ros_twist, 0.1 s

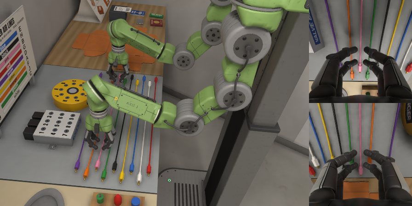R 473 -236 48, 0 0 -100, 100 1 0, 14, tips 18 -15 147, 18 15 147, -18 14 146, -18 -15 146. L 473 186 46, 0 0 -100, -100 0 0, 14, tips 18 15 147, 18 -15 146, -18 -15 146, -18 15 146. Base. Camera 306 867 839, -2 -76 -64, -99 -5 9

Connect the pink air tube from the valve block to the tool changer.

right_twist: {linear: {x: -0.003, y: -0.061, z: -0.105}, angular: {x: 0.00, y: 0.00, z: 0.00}}
right_gripper: {position: 0.014}
right_thumb: {thumb_x: 0.000, thumb_y: 0.000, thumb_z: 0.000}
right_index: {index_x: 0.000, index_y: 0.000, index_z: 0.000}
right_middle: {middle_x: 0.000, middle_y: 0.000, middle_z: 0.000}
right_ring: {ring_x: 0.000, ring_y: 0.000, ring_z: 0.000}
left_twist: {linear: {x: -0.003, y: 0.059, z: -0.105}, angular: {x: 0.00, y: 0.00, z: 0.00}}
left_gripper: {position: 0.014}
left_thumb: {thumb_x: 0.000, thumb_y: 0.000, thumb_z: 0.000}
left_index: {index_x: 0.000, index_y: 0.000, index_z: 0.000}
left_middle: {middle_x: 0.000, middle_y: 0.000, middle_z: 0.000}
left_ring: {ring_x: 0.000, ring_y: 0.000, ring_z: 0.000}
cmd_vel: {linear: {x: 0.000, y: 0.000}, angular: {z: 0.00}}
